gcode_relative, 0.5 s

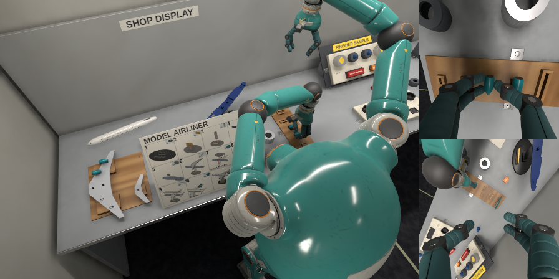R 460 -294 357, -1 0 -100, 90 43 -1, 52, tips 0 -35 146, 12 34 146, -12 34 146. L 305 -250 37, -5 1 -100, 98 -18 -5, 14, tips 0 16 145, 12 -15 147, -12 -14 147. Base. Camera -129 414 930, 54 -27 -80, -49 -87 -3

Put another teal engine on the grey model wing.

T1 G91 G1 X0.0 Y0.0 Z0.0 A0.0 B0.0 C0.0 S51.5
T2 G91 G1 X0.0 Y-0.1 Z18.0 A0.0 B0.0 C0.0 S0.0
T2 M100 (thumb) 0.0 -7.8 -3.6
T2 M100 (index) 0.0 6.2 -2.2
T2 M100 (middle) 0.0 6.3 -2.6
